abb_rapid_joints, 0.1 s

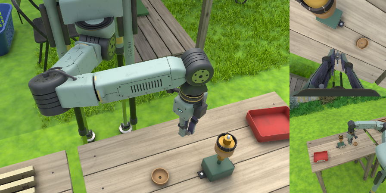R joints 31 104 -75 112 -71 99 -125, 614 197 134, 0 0 -100, 48 -88 0, 16. Torso joints 619. Base. Camera 1067 -59 808, -66 19 -72, 27 96 0
MoveAbsJ [31.3,104.4,-74.7,111.5,-71.1,98.6,-125.0], vmax, fine, tool0;
g_MoveTo 15.9;
Set_torso [618.6];
Set_base [0.0,0.0,0.0];

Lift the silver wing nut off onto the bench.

MoveAbsJ [32.0,101.0,-80.9,115.3,-76.4,93.5,-128.5], vmax, fine, tool0;
g_MoveTo 8.7;
Set_torso [617.2];
